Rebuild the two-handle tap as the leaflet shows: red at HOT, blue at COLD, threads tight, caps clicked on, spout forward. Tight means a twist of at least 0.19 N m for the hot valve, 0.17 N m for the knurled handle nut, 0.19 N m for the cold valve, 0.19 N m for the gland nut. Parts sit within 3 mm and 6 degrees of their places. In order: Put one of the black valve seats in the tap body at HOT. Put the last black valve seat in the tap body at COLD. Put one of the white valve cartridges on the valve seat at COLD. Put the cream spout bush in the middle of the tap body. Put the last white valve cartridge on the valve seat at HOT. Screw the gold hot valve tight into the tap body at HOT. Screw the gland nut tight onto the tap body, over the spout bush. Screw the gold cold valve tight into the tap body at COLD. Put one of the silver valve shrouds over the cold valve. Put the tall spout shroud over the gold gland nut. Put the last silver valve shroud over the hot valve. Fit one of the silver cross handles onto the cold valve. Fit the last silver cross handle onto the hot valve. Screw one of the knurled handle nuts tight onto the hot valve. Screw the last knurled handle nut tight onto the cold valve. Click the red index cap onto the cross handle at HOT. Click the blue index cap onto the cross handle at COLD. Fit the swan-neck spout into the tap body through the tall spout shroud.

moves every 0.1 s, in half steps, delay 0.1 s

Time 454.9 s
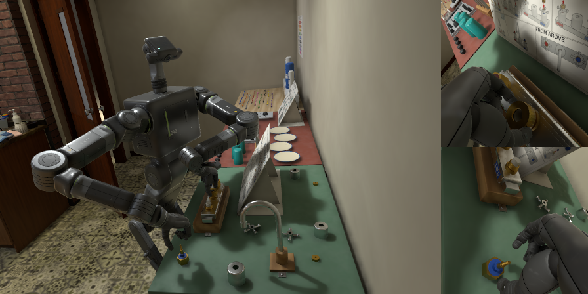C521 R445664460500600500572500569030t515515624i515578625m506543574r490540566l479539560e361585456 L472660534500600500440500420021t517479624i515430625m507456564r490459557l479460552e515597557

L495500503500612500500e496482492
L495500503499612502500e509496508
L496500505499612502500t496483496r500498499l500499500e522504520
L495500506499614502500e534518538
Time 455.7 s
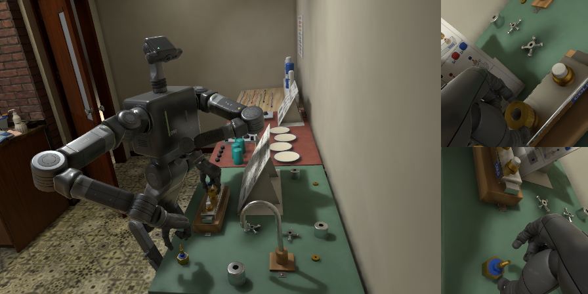C521 R444665460500600500572500569030t515515624i515578625m506543574r490540566l479539560e361585456 L473660533501600500416500554021t515478624i515429625m507455563r490457556l478458551e525595567

L497498507500612503500e564456593
L497498507500612503500t499486497i503519495e561472609
L499498507499576502500t500494499i501508499e538480574
L499498507t501500500i500499500
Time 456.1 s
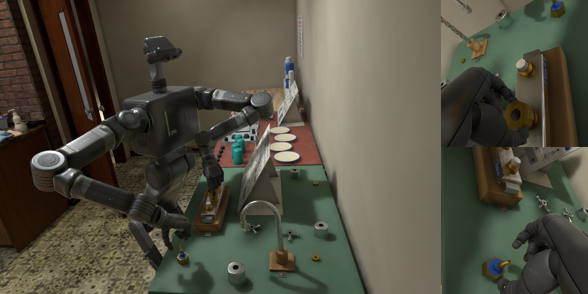C521 R444664460500600500572500569030t515515624i515578625m506543574r490540566l479539560e361585456 L472660533501600500488500599021t514478624i515429625m507455563r490457556l478458551e539584586

L498498506500472503500t500501500
L496500505500422503500t500502500i500499500
L497500503499394502500t500503500
L499500504499388502500t500505500i500498500m500500501e438572421
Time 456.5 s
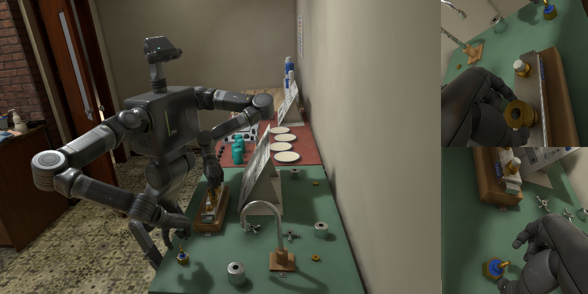C521 R444664460500600500572500569030t515515624i515578625m506543574r490540566l479539560e361585456 L472660533500600500469500595024t514479624i515425626m507455563r490457556l478458551e537590583

L499498504499388502500i500496499m500501505r500500503l500500503e430540415
L499498502500386500500t501503500m500502507r500502506l501502505e431510413
L497498500501388498500m500502508r500504505l501502506e439476417
L499496502501390498500m500500506r500502505l500501503e447456429
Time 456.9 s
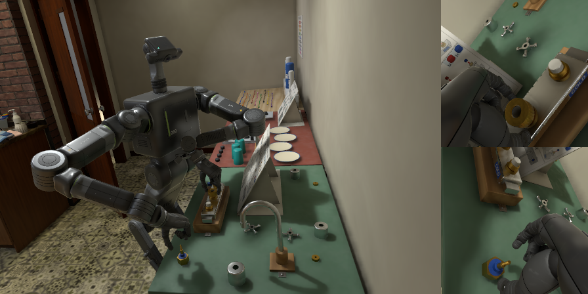C521 R444664460500600500572500569030t515515624i515578625m506543574r490540566l479539560e361585456 L472660534499600500406499535030t515484624i515421625m507457568r490458560l478459555e521599563

L499496502500386500500i500501500m500499504r500499503l500500502e456468449
L502498501500386500500r500499503l500500502e471488472
L502498501500388500500r500500502e486504489
L502498501500390500500
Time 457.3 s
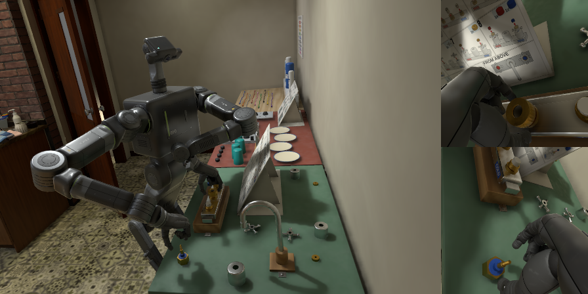C521 R444664460500600500572500569030t515515624i515578625m506543574r490540566l479539560e361585456 L472660534500600500406500465030t515484624i515422625m507456573r490459564l478460558e515595557

L499498502500390500500m500500501r500501501l501501501
L499500502500388500500
L502500501499390502500
L502500501499392502500
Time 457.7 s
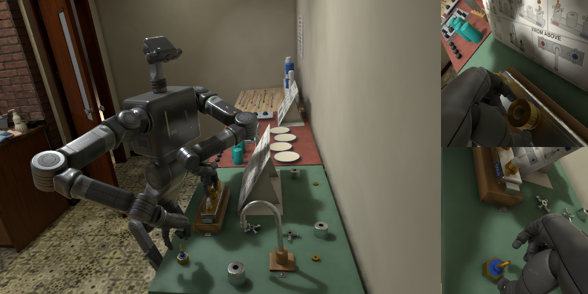C521 R444664460500600500572500569030t515515624i515578625m506543574r490540566l479539560e361585456 L471660534500600500471500404030t515484624i515422625m507456574r490460566l479461559e517603561

L502498501500390500500
L502498501500390500500e544500551
L502500501500390500500
L502498501499390502500t500499500i500501500
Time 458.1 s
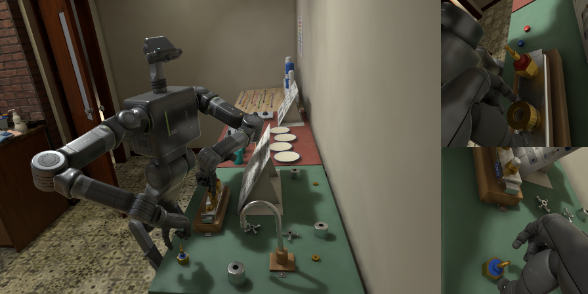C521 R444664460500600500572500569030t515515624i515578625m506543574r490540566l479539560e361585456 L471660533500600500539500408030t515484624i515422625m507456574r490460566l479461560e523605569

L500500503499390502500t500495500i500505500
L502498504499392502500
L500498503499426502500i500504500
L500498503499468502500t500502500i500504500
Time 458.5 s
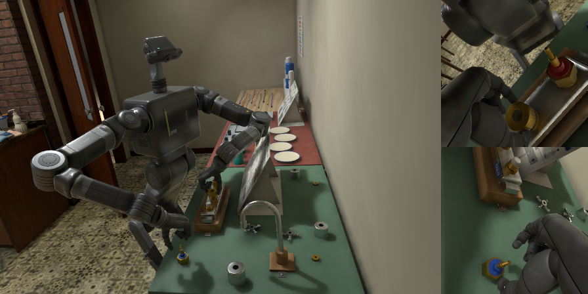C521 R445664460500600500572500569030t515515624i515578625m506543574r490540566l479539560e361585456 L472660533500600501596500471026t514482624i515426625m507456574r490460566l479461560e534608589

Li500504500
hold
Lt501497500i500501500
Lt501488499i501508499m500500498r500500498l500500498
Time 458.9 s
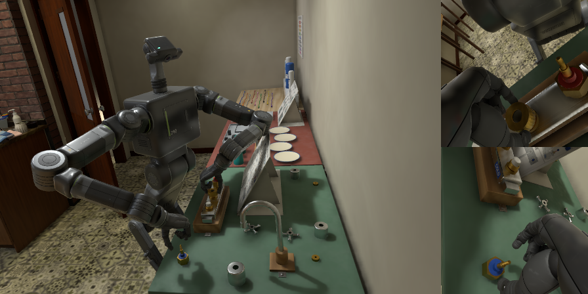C521 R444664460500600500572500569030t515515624i515578625m506543574r490540566l479539560e361585456 L472660533499600500597501477026t515484624i515429625m507456574r490460566l479461560e534609590

L500498503498504499500t501481497i502515496m500500497r500500497
L500498503498534499500t502479496i503519495m500500497r500500497l501500497
L497500503500574500500i503519494m500500497r500500497
L497500503500598500500t502478495i503521494m500500497r500500497l501499497
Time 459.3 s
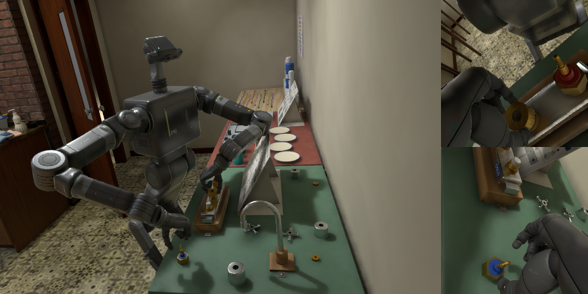C521 R445664460500600500572500569030t515515624i515578625m506543574r490540566l479539560e361585456 L472660533500600499592500461022t515481624i516430625m507456571r490460563l479461557e532607583

L499498502500602500500m500500497r500500497
L500498503500604500500m500500497r500500497l500500498
L499498504498606499500t499478495m500500497r500499497l500500498
L497500503500604497500
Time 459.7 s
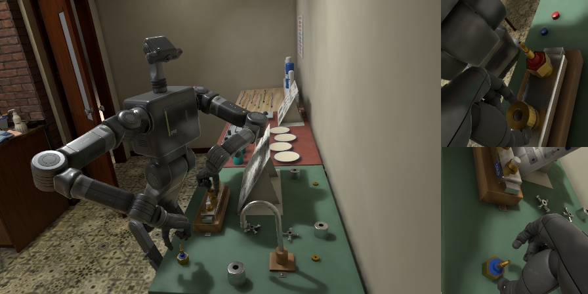C521 R444665460500600500572500569030t515515624i515578625m506543574r490540566l479539560e361585456 L472660533499600500550500413022t517480624i516431625m507456568r490460560l479460554e525604571

L499500502500604497500m500500497r500499498l500499498
L499498502500604500500e462494459
L497498503500606500500
L496500502500604500500t497479495m500499498r499499499l500499499
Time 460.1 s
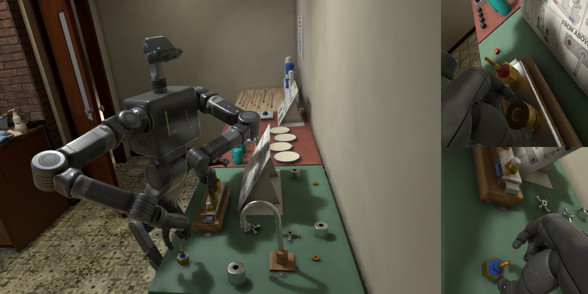C521 R444664460500600500572500569030t515515624i515578625m506543574r490540566l479539560e361585456 L472660534500600500468500405022t518480624i516430625m507456564r490459557l479459552e516600560

L496500502498604499500
L496498502500606500500e490476484
L496500502500604500500t497480495r500498499e498490496
L496500502499604502500e511500509
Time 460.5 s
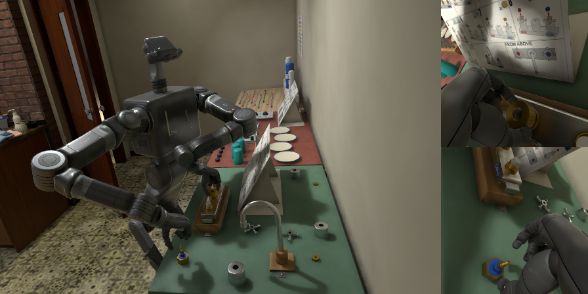C521 R445664460500600500572500569030t515515624i515578625m506543574r490540566l479539560e361585456 L472660534500600500416500445022t517479624i516429625m507455563r490458556l478458551e514595556

L496500505499604502500e524508522
L496500505499606502500e534518538
L496500505499604502500t499484496i502519495e542526552
L495498506499570502500t500494499i501508499e533526545
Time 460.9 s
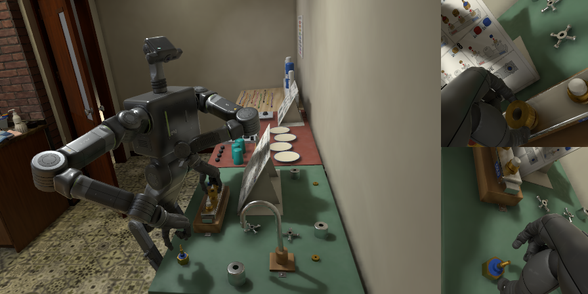C521 R444664460500600500572500569030t515515624i515578625m506543574r490540566l479539560e361585456 L473660533500600501403500526021t516478624i515429625m507455562r490457556l478458551e522597564

L495498506t500501500i501500500e513528526
L495500503499484502500t500502500i500499500e490520497
L496500502499452502500t499499500i500503499m500501508r500503507l501502506e472492467
L496500502499434502500t500490499i501513498m499501510r500503509l501502507e467468452
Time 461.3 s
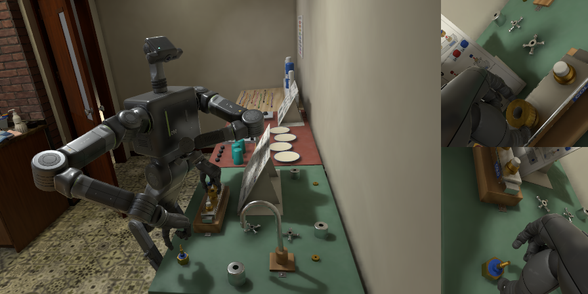C521 R444664460500600500572500569030t515515624i515578625m506543574r490540566l479539560e361585456 L472660534500600500407500536024t516479624i516425626m507455563r490457556l478459551e521600564

L497498500500432500500t501482496i502521495m500501506r500501505l500501504e468468456
L497498503500452500500t502479495i503525494m500500498r500499498l500499498e477484474
Lm500500497r500500497l501500498
L499498504m500500497r500500497l501499498
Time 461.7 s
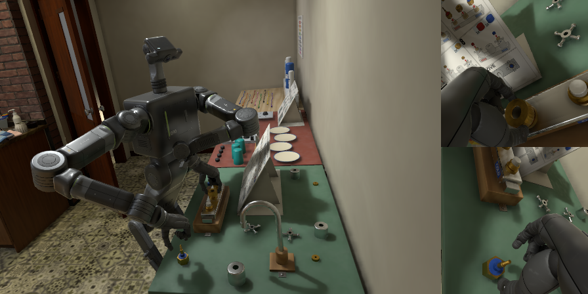C521 R444664460500600500572500569030t515515624i515578625m506543574r490540566l479539560e361585456 L472660533501600500400501498019t515476624i516427626m507456569r490459561l478460555e517595558

Lm500500497r500499497l500499498
Lr500499497
Lm500500497l500500498
Lm500499498r500499498l500499498
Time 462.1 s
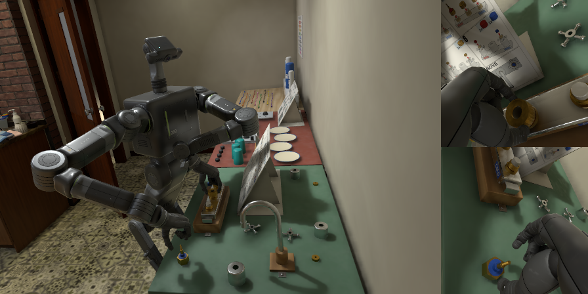C521 R444664460500600500572500569030t515515624i515578625m506543574r490540566l479539560e361585456 L472660534500600500400500498019t515476624i516427626m506456566r490458558l478459553e517595558

L500498503499516502500e503504505
L500498503499536502500e513504513
L499498504499550502500e515510520
L499498502500552500500e521514525
